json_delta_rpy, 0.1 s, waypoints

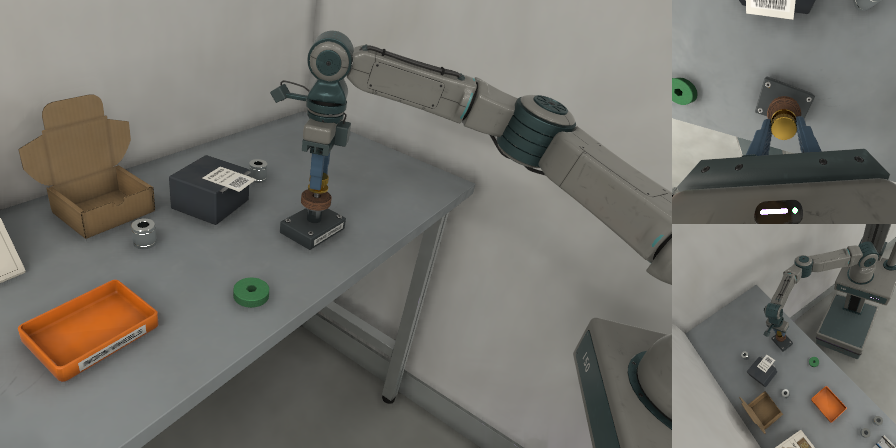R 660 -269 122, -1 0 -100, 0 -100 0, 34. Camera 485 561 575, 13 -83 -54, -97 -23 12

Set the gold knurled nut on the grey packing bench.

{"arm": {"position": {"x": -3.2, "y": -5.4, "z": 15.4}, "rotation": {"roll": 0.0, "pitch": 0.0, "yaw": -3.5}, "grip": 0.00}}
